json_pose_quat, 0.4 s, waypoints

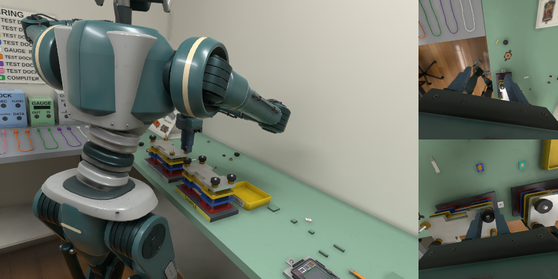R 327 -50 939, 0 1 -100, -50 -87 -1, 27. L 400 309 1128, 1 1 -100, 64 -77 0, 72. Base. Camera -527 -470 1269, 89 35 -29, 39 -91 11
{"right": {"position": [0.327, -0.050, 0.939], "rotation": [0.004, -0.966, 0.259, 0.003], "gripper": 0.027}, "left": {"position": [0.400, 0.309, 1.128], "rotation": [0.001, -0.941, -0.338, -0.005], "gripper": 0.072}, "base": [0.000, 0.000, 0.000]}

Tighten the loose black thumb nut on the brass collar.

{"right": {"position": [0.328, -0.050, 0.939], "rotation": [0.004, -0.954, 0.301, 0.003], "gripper": 0.000}, "left": {"position": [0.400, 0.308, 1.127], "rotation": [0.000, -0.938, -0.346, -0.004]}}
